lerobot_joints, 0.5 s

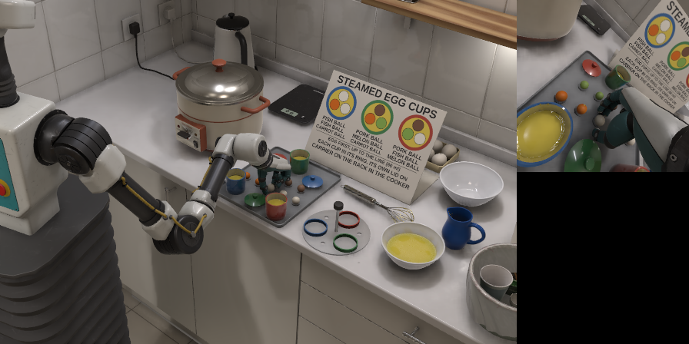R joints 15 29 97 18 -75 18, 511 -414 21, 0 0 -100, 96 -26 0, 32, tips 15 23 124, 24 70 125, 6 70 125, -10 40 66, -21 39 60. Torso joints 407. Base. Camera -952 -1046 1236, 73 34 -59, 42 -91 0
{"j1.pos": 14.8, "j2.pos": 28.6, "j3.pos": 97.0, "j4.pos": 17.7, "j5.pos": -75.4, "j6.pos": 18.0, "grip.pos": 33, "thumb_x.pos": 15.0, "thumb_y.pos": 23.0, "thumb_z.pos": 124.3, "index_x.pos": 23.6, "index_y.pos": 70.2, "index_z.pos": 125.0, "middle_x.pos": 6.2, "middle_y.pos": 70.0, "middle_z.pos": 125.5, "ring_x.pos": -10.1, "ring_y.pos": 40.2, "ring_z.pos": 66.3, "little_x.pos": -21.0, "little_y.pos": 39.3, "little_z.pos": 59.8, "t1.pos": 406.7, "forward.pos": 0.0, "left.pos": 0.0, "turn_left.pos": 0.0}

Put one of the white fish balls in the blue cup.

{"j1.pos": 14.8, "j2.pos": 28.6, "j3.pos": 97.1, "j4.pos": 17.7, "j5.pos": -75.4, "j6.pos": 18.1, "grip.pos": 16, "thumb_x.pos": 15.0, "thumb_y.pos": 32.2, "thumb_z.pos": 124.4, "index_x.pos": 23.7, "index_y.pos": 62.0, "index_z.pos": 125.1, "middle_x.pos": 6.2, "middle_y.pos": 63.9, "middle_z.pos": 125.5, "ring_x.pos": -10.2, "ring_y.pos": 40.4, "ring_z.pos": 65.4, "little_x.pos": -20.7, "little_y.pos": 39.3, "little_z.pos": 59.9, "t1.pos": 406.7, "forward.pos": 0.0, "left.pos": -0.1, "turn_left.pos": 0.0}
